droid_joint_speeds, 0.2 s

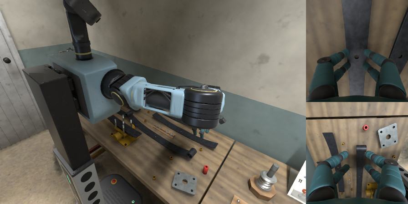R joints 16 102 -33 117 -86 71 21, 361 -432 208, 0 0 -100, -100 0 0, 38, tips 19 -27 131, 19 27 131, -19 27 131, -19 -27 131. L joints 77 67 -122 108 -112 51 51, 362 316 19, 0 0 -100, 100 0 0, 30, tips 19 23 131, 19 -24 131, -19 -24 131, -19 23 131. Torso joints 791. Base. Camera -244 -630 740, 64 56 -52, 66 -75 2

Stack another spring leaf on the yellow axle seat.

[0.00, 0.01, -0.01, 0.01, 0.01, -0.01, 0.00, 0.66, 0.000, 0.000, 0.000, 0.000, 0.000, 0.000, 0.000, 0.000, 0.000, 0.000, 0.000, 0.000, 0.04, 0.05, 0.01, 0.07, 0.01, 0.05, -0.01, 0.86, 0.000, 0.000, 0.000, 0.000, 0.000, 0.000, 0.000, 0.000, 0.000, 0.000, 0.000, 0.000, 0.000, 0.000, 0.000, 0.00]
